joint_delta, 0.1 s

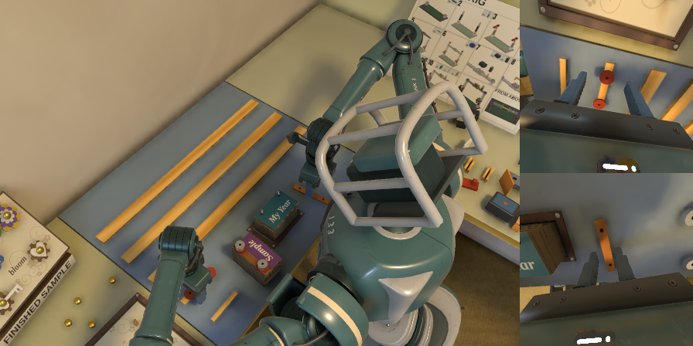R joints 126 43 -119 142 -75 69 81, 273 -146 34, 0 0 -100, 14 -99 0, 28. L joints 127 69 -123 132 -79 84 -32, 332 269 42, 0 0 -100, 100 0 0, 64. Torso joints 250. Base. Camera -52 549 1055, 36 -50 -79, -79 -61 3

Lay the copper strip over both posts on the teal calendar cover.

R484495488501474489510500 L500500500499500500500500 B500500500
